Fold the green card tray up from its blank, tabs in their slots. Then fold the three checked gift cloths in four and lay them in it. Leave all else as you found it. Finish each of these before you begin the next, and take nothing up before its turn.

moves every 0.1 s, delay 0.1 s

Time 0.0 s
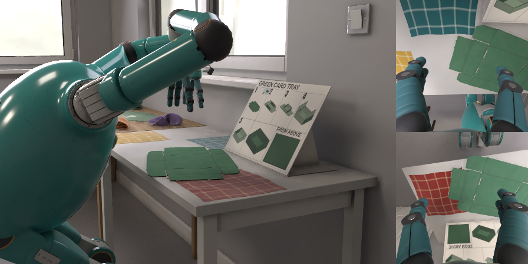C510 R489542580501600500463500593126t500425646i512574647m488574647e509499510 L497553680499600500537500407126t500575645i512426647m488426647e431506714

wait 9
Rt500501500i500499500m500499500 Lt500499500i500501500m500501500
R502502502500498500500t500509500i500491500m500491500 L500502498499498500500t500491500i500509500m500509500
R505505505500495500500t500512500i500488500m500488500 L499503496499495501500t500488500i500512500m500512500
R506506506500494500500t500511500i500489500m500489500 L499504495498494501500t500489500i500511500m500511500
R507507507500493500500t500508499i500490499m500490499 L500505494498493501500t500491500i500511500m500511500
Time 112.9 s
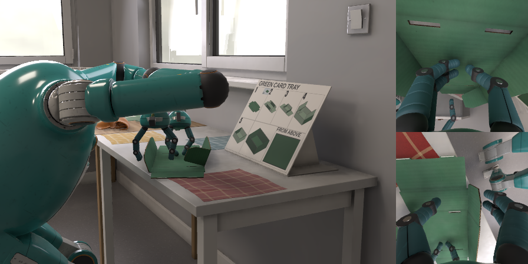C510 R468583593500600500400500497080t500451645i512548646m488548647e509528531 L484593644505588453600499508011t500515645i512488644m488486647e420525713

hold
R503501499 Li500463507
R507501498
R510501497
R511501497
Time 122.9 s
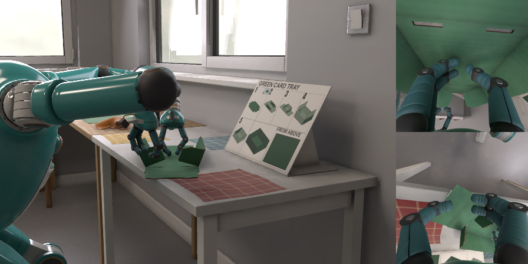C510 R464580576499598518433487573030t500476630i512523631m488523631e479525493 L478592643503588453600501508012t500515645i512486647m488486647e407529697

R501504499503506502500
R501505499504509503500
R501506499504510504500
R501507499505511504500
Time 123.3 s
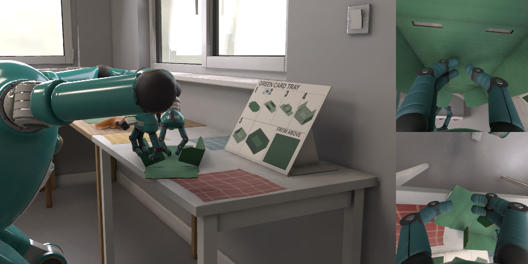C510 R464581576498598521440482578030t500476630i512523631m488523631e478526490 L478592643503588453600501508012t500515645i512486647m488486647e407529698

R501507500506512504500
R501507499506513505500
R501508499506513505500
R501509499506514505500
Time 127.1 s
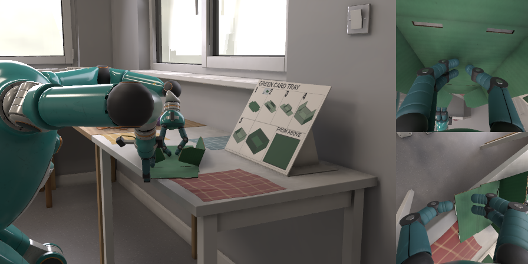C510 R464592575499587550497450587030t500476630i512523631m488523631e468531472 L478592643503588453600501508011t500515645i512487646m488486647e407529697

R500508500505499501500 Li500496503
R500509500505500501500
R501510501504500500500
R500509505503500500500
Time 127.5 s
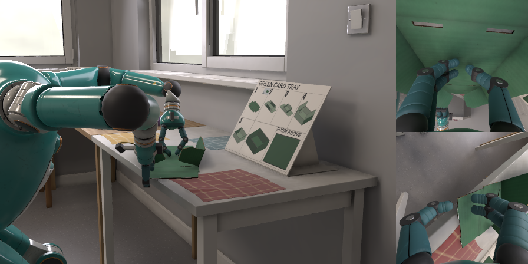C510 R464595575498583556496444583030t500476630i512523631m488523631e466532470 L478592643503588453600501508011t500515645i512487646m488486647e407529697

R500508510e507506508 Li500495503
R500505513
R500502513
R501501511
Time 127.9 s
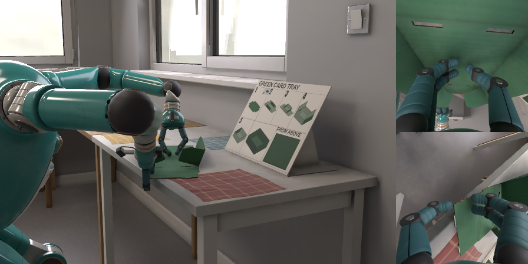C510 R464598579498582557496443582030t500476630i512523631m488523631e469535472 L478592643503588453600501508012t500515645i512487646m488486647e407529697

R501500510 Li500495503
R501500508
hold
R500501501
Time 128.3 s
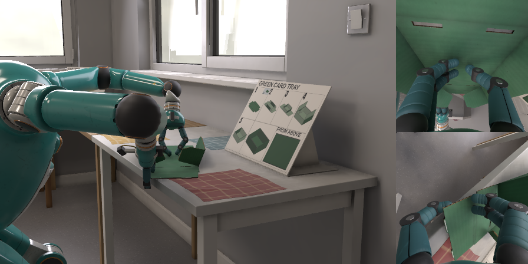C510 R464598583498582557496443582030t500476630i512523631m488523631e471538476 L478592643503588453600501508012t500515645i512486646m488486647e407529697

Li500494503
hold
R501498500
R501495500499499500500
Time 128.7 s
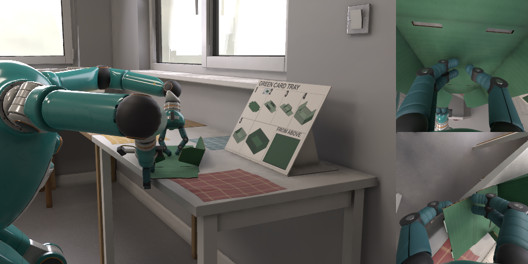C510 R464598583498582557496443582030t500476630i512523631m488523631e472538477 L478592643503588453600501508012t500515645i512486646m488486647e407529697

R501491501498499500500
R501489501498500500500
R501487502498500501500
R502486503497500501500
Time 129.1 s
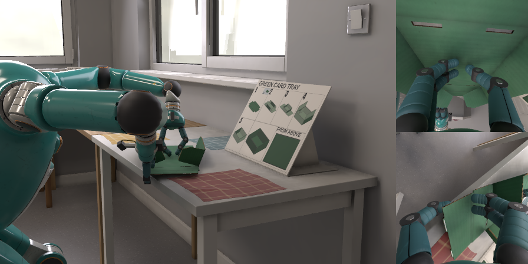C510 R464594583497583555496445583030t500476630i512523631m488523631e472536477 L478592643503588453600501508012t500515645i512486646m488486647e407529697

R504486505496500500500 Li500494504
R505485506496500499500
R506485507496500500500
R506485508495500500500t500501499
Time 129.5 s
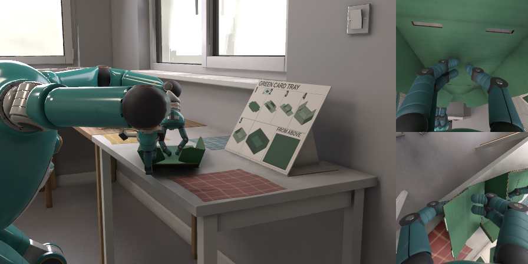C510 R465587585498586551496449586031t500475630i512523631m488523631e474533481 L478592643503588453600501508012t500515645i512486647m488486647e407529697

R507485509495500500500
R507486511494500500500t500502499 Li500493503
R507487511494500500500
R507488512495500500500
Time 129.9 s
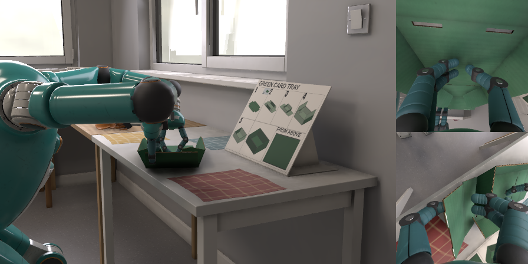C510 R467581589497590544496456590031t500475630i512523631m488523631e478531488 L478592643503588453600501508012t500515645i512486647m488486647e407529697

R507489512495500499500t500502499
R506491512494500499500
R505492512495500500500
R505493512496500500500e505493519
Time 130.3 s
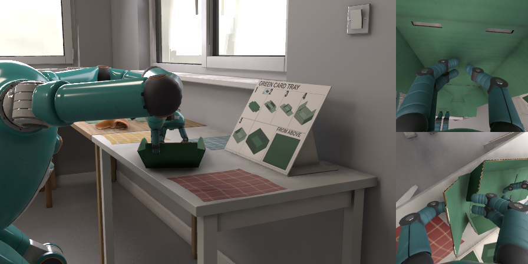C510 R470577593498593536496464593030t500476629i512523631m488523631e481529497 L478592643503588453600501508012t500515645i512486646m488486647e407529697

R505495511496500500500e504493518
R504496510496500500500 Li500493504
R503497507
R502499503499500500500
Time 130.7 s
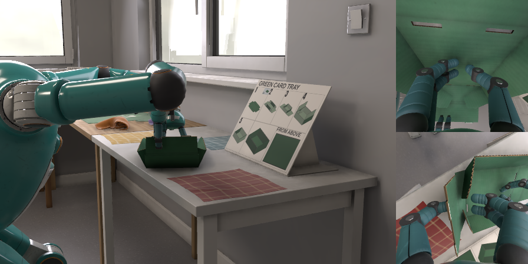C510 R471574597498595531496469595030t500476629i512523631m488523631e483527505 L478592643503588453600501508012t500515645i512486646m488486647e407529697

R502500501
Rt500502500
hold
hold
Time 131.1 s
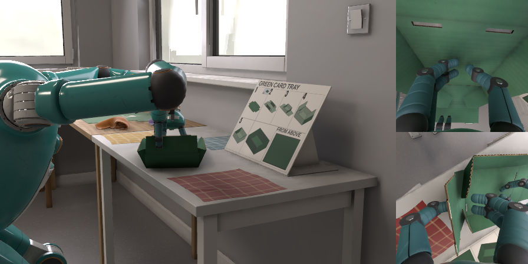C510 R471574598498595531496469595030t500476629i512523631m488523631e483526506 L478592643503588453600501508012t500515645i512486646m488486647e407529697

R502499504499499500500
R504497508497499500500t500501500 Li500492504
R506497512496500500500
R507496514496500499500
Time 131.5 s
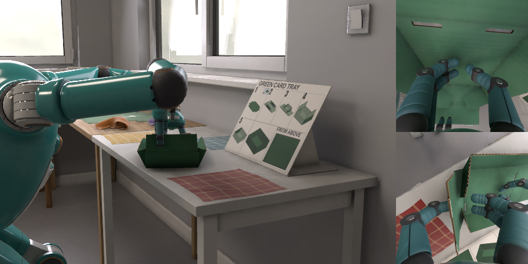C510 R472573600498596529495471596029t500477630i512523631m488523631e484526509 L478592643503588453600501508012t500515645i512486647m488486647e407529697

R507497515496500499500
R507498516495500499500
R506499517495500500500t500500499
R506500517495500500500
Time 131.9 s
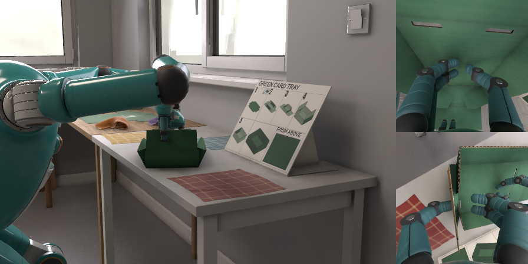C510 R475571606499598522495478597029t500477630i512523631m488523631e485525518 L478592643503588453600501508012t500515645i512486647m488486647e407529697

R506501516496500499500
R506501515496500499500
R505501513496500500500t500501500
R503501511497500500500
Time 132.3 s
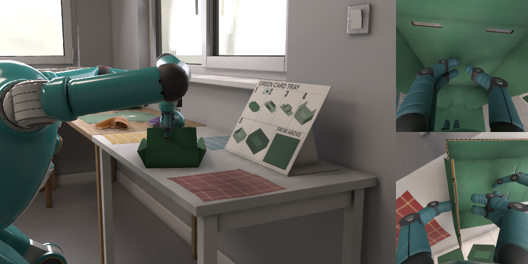C510 R477571612499599515495485599030t500476629i512523631m488523631e484524529 L478592643503588453600501508012t500515645i512486647m488486647e407529697

R502501506
hold
hold
R502501503499500500500
R502501505498500500500
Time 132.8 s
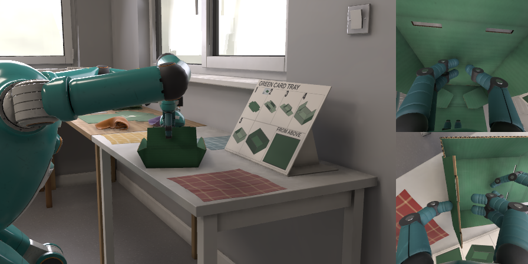C510 R477571614499599514495486599030t500475629i512523631m488523631e484523533 L478592643503588453600501508012t500515645i512486647m488486647e407529697

R502501506498500500500
R502501507497500500500t500502500
R502502508496500500500
R502503508496500500500
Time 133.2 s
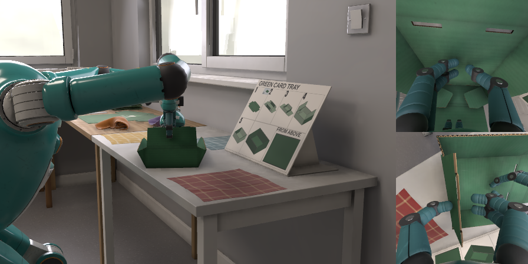C510 R478571616499599510495490599031t500475630i512523631m488523631e483523536 L478592643503588453600501508012t500515645i512486647m488486647e407529697

R502504508496500500500 Li500491503
R502505508496500499500
R501506509497500499500
R501507509498500500500t500503499
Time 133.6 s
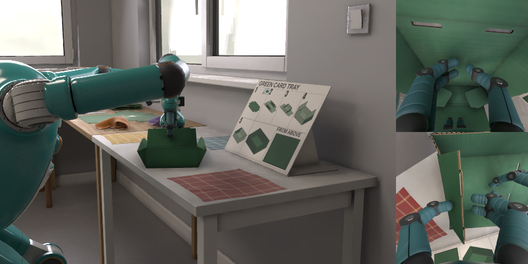C510 R478573619500600504495496600031t500475630i512523631m488523631e482523543 L478592643503588453600501508012t500515645i512486646m488486647e407529697

R502507508498500500500 Li500492504
R502507506498500500500
R501505504
hold
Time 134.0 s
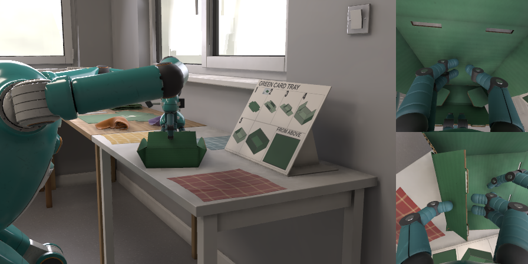C510 R479575621500600501496499600030t500476629i512523631m488523631e481524547 L478592643503588453600500508012t500515645i512486646m488486647e407529697

hold
hold
R501504502 Li500492505
R501506503
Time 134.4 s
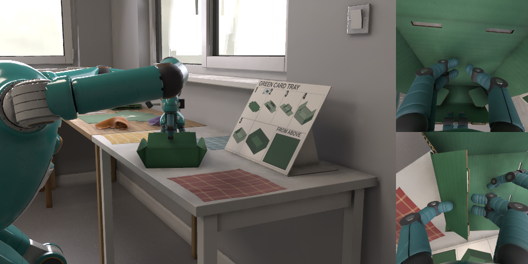C510 R479575622500600500496500600030t500476629i512523631m488523631e481524548 L478592643503588453600500508012t500515645i512486646m488486647e407529697

R501508503e499499504
R501509503e499499503 Li500491504
R501509502t500501501e500502503 L500511500
R501510501e501506501
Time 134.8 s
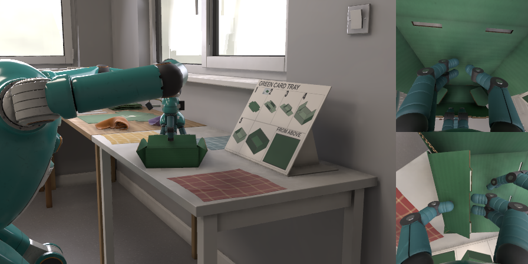C510 R479577623500600500496500600029t500477628i512523631m488523631e480523548 L478592643503588453600500508012t500515645i512486647m488486647e407528697

R501510500
R501511500t500498503
R501512500499500501500t500497504 L499510500
R501512500t500496505i500499499m500499499
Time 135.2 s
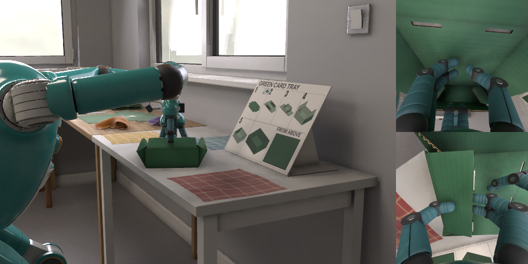C510 R479579623501600501496499600027t500480626i512524631m488524631e480525549 L478592643503588453600500508012t500515645i512486647m488486647e407529697

Rt500495506 L499511500
Rt500494507m500498499
Rt500493507
Rt500492508i500497499m500497499 Li500491503
hold
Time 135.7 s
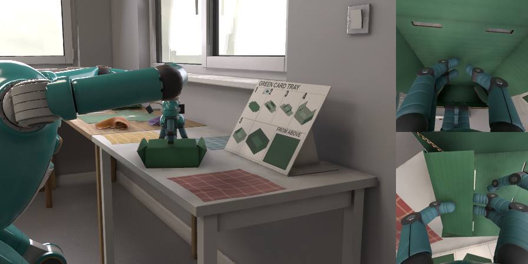C510 R479579623500600500496500600028t500479626i512524631m488524631e480525549 L478592643503588453600500508012t500515645i512486647m488486647e407529697

Rt500491508i500497498
Rt500490508i500497498m500497498
Rt500489509
R501509498t500489509i500497498m500497498
R501505497t500489508m500497499
R501501496 Li500491504
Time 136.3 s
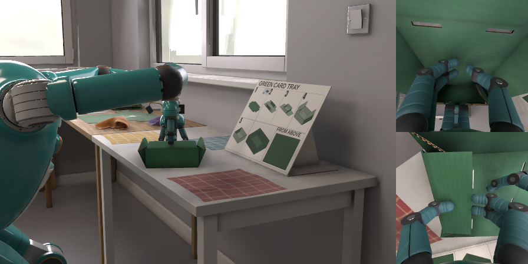C510 R479579624500600500495500600028t500477629i512523630m488523630e480525550 L478592643503588453600500508012t500515645i512486646m488486647e407529697

R501498495i500499500
R501495493i500500501m500499500
R502493491t500495502i500501501
R502492489t500498500m500501501
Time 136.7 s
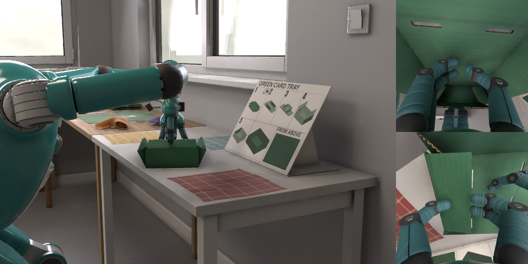C510 R478577622500600500496500600034t500470634i512521629m488521629e480524548 L478592643503588453600500508012t500515645i512486646m488486647e407529697

R502493487t500501499i500501501m500502501
R501494486t500503498
R501496485t500505497
R501499484t500506497
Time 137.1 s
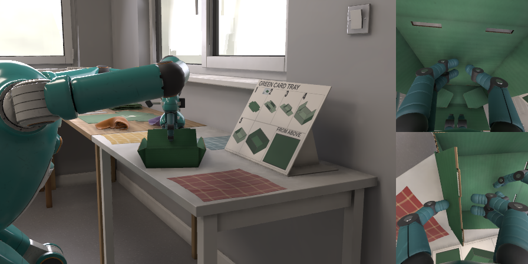C510 R479573617500600500496500600036t500469634i512522631m488522630e482522543 L478592643503588453600500508012t500515645i512486646m488486647e407529697

R501502483t500506497 Li500491505
R501504483t500505497
R500505483
R500505484t500502498e502498484
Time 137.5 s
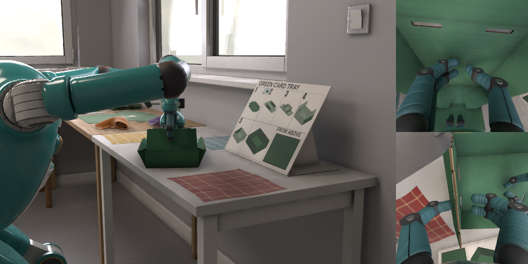C510 R479574609500600500496500600030t500475630i512523631m488523630e483523535 L478592643503588453600500508012t500515645i512486647m488486647e407529697

R501505486t500501499
R502506487t500499500
R502506487t500499501
R501506488
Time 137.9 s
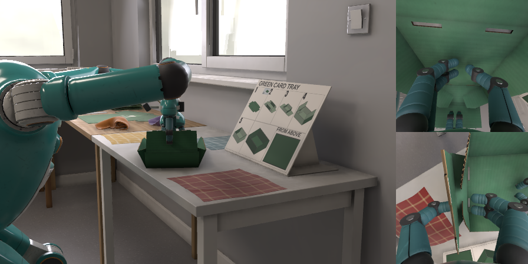C510 R479576603500600500496500600029t500477629i512523631m488523630e484523529 L478592643503588453600500508012t500515645i512486647m488486647e407529697

R501506490 Li500491503
R502505493
R502503496
L499510500
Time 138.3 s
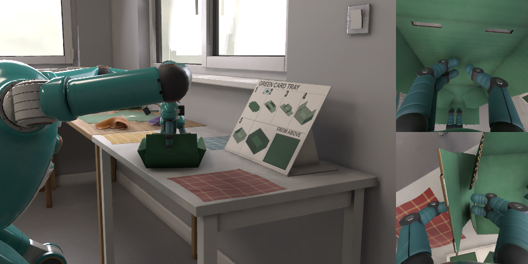C510 R479578598500600500496500600030t500476630i512523631m488523630e485524524 L478592643503588453600500508012t500515645i512486647m488486647e407529697

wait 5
R501501501
hold
hold
hold
R495496499 L499506500t500508500i500482503m500491500
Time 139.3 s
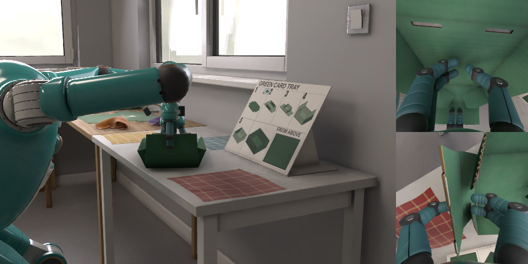C510 R479578598500600500496500600030t500476630i512523631m488523630e485524524 L478592643503588453600500508012t500515645i512486647m488486647e407529697

R489492499501500500500 L499501500t500517500i500471501m500483500
R484492499 L499495500t500523500i500461499m500477500
R480494498 L499489501i500463497
R476496497 L500485501i500488498
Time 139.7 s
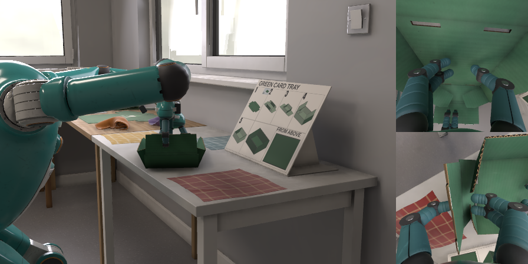C510 R475576597500600501496499600030t500476630i512523631m488523630e484523523 L478591643503588453600501508044t500529646i512464648m488473647e407528697

R473499497 L500485500i500507500
R470501498 L500486500501500501500i500514501
R469502498e499496508 L500486501503501503500
R470502500e499495510 L501487501504501504500i500506500
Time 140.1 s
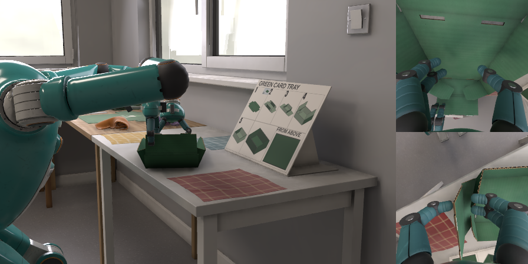C510 R464575596500600501496499600030t500476630i512523631m488523630e484522525 L478585644503589454600501508063t500539645i512456647m488463647e407526697

R472503502e499498514 L502488501504501504500
R474507508e499501519 L502489502505501504500
R476510513 L502489502505501504500
R479513517 L503489502505501504500
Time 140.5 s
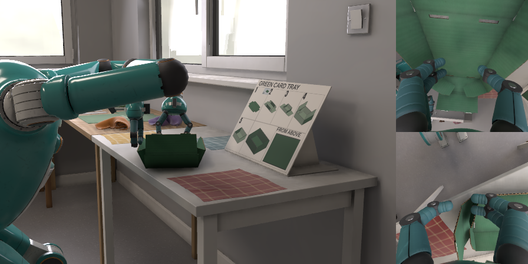C510 R452577598500600501496499600030t500476630i512523631m488523630e484521530 L479580644497591460600507506060t500539645i512461647m488462647e410522694

R482515520 L504490502505501504500
R487514521 L504493503505501504500
R492511522 L504494503505501504500
R497509522 L503495503504501504500
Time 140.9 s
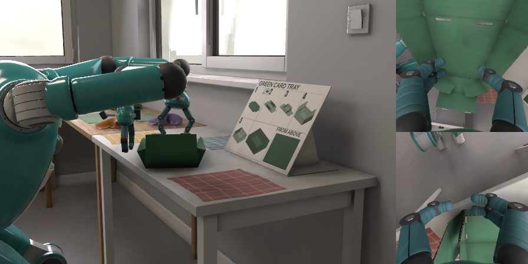C510 R444582606500600500495500600030t500476630i512523631m488523630e482524542 L480575646491594466599512505060t500539645i512461647m488462647e415519690

R500508521 L503495502503501503500
R502507519 L503497502503501503500
R503505516 L503499502503501502500
R503503510 L502500502502500501500
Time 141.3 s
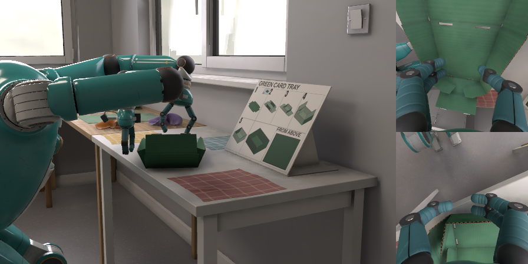C510 R443586615500600500496500600030t500476630i512523631m488523630e480527550 L481573647485595471598517505060t500539645i512461647m488462647e418518686

hold
hold
hold
hold
hold
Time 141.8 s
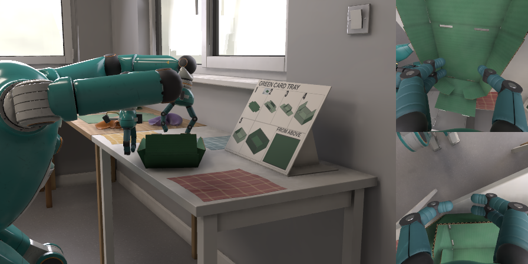C510 R444587618500600501496499600030t500476630i512523631m488523630e479527552 L482573647484595473598518505060t500539645i512461647m488462647e419518685

R499499499
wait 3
Lt500504500i500497500m500496500
Lt500520501i500481501m500480501
Lt500543494i500462496m500461496
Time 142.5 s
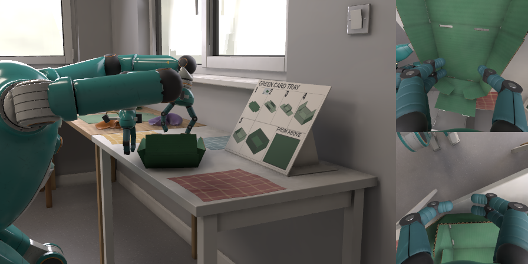C510 R444586617500600501496499600030t500476630i512523631m488523630e480527552 L482573647484595473598518505061t500539645i512461647m488462647e419518685

Lt500552485i500446486m500446486
Lt500544480i500453481m500453481
Lt500526484i500470484m500470484
hold
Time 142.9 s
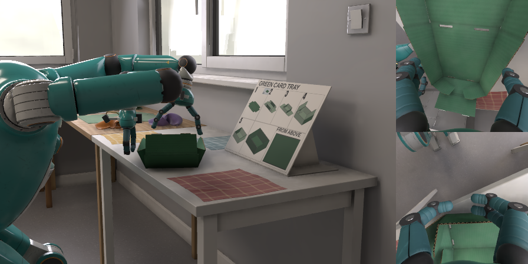C510 R444586617500600501496499600030t500476630i512523631m488523630e480527552 L482573648484595473598518505126t500590635i512411638m488411638e419518685

Lt500508493i500495496m500495496
Lt500506494
hold
L501500499501500500500
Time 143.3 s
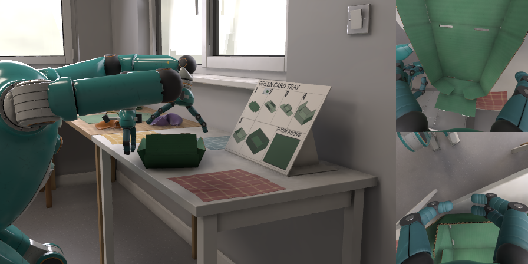C510 R444586617500600501496499600030t500476630i512523631m488523630e480527552 L482573648484595473598518505126t500601626i512398629m488398629e419518685

L504501499503501500500
L507503500504501500500
L508505500505501499500
L507507499506501499500
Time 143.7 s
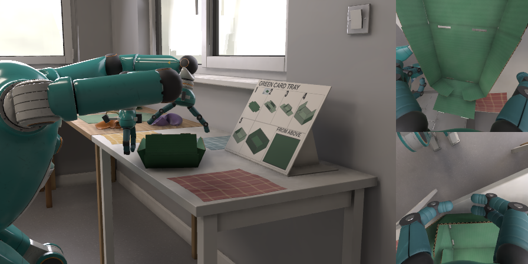C510 R444586617500600501496499600030t500476630i512523631m488523630e480527552 L483574647484596477598518505126t500602625i512398629m488398629e421518683

L505509499506501499500
L503512500505501499500
L501514500
L500514500501500500500
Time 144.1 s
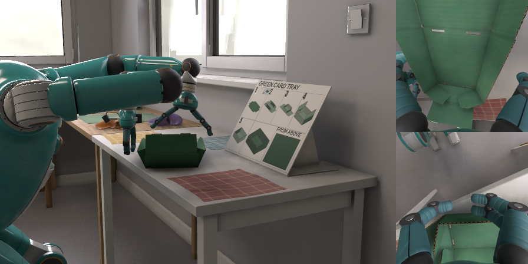C510 R444586617500600501496499600030t500476630i512523631m488523630e480527552 L485578647485598485599516504126t500602625i512398629m488398628e423518681

L499514500
L499510500
L499505500
L500501500
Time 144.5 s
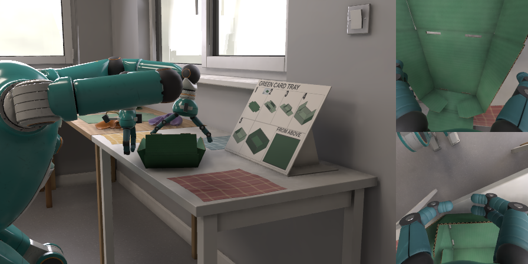C510 R444586617500600501496499600030t500476630i512523631m488523630e480527552 L485584647485598486599516504126t500602625i512398629m488398628e423521681

hold
hold
R502500500 L498500500
R504500501 L497501500
R505500501 L496501500
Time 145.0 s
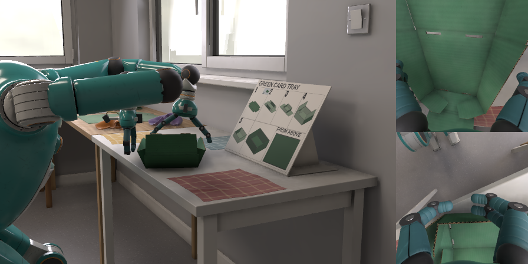C510 R444586617500600501496499600030t500476630i512523631m488523630e480527552 L485584647485598486599516504126t500602625i512398629m488398628e423521681

R505499500 L495501500
R505499500 L494501499
R506500501 L493500499
R507500501499500500500 L493500500
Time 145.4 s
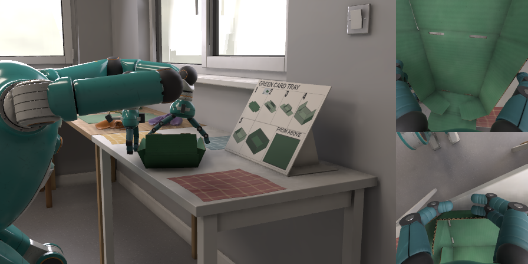C510 R447586618500600501496499600030t500476630i512523631m488523630e480527551 L482584647485598486599516504126t500602625i512398629m488398628e422521683

R507499500 L493500500e495495504
R506499500 L493500499
R506500501 L493499499
R506500501 L493500500
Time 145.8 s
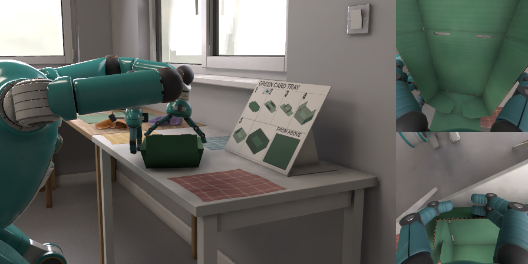C510 R449586618500600500495500600030t500476630i512523631m488523630e480527550 L479584647485598486599515504126t500602625i512398629m488398628e420519685

R506500500 L494499500
R505500500 L495499500
R505500500 L496499500
hold
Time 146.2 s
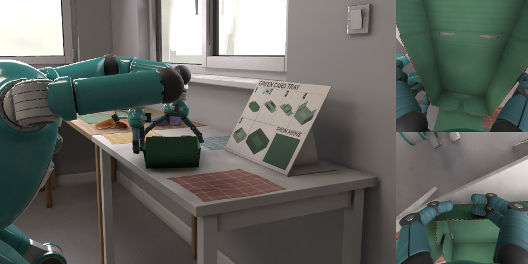C510 R451586618500600500495500600030t500476630i512523631m488523630e480527549 L477584647485598486599515504126t500602625i512398629m488398628e418518687

Rm500501501 L499500500
Lt500499501
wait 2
L500501500500499499500
L500503500500499498500
